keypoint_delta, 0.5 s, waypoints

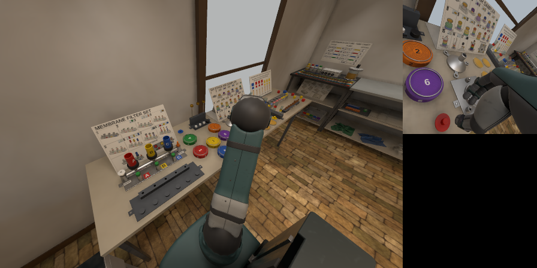R 257 564 706, 0 100 0, 34 0 94, 30, tips 15 24 124, 24 69 125, 6 69 126. Base. Head -38 41. Camera 709, 0 65 76, 100 0 0

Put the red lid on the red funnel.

R518595505496500497501500504t500500500i500500500m500500499 B500500500
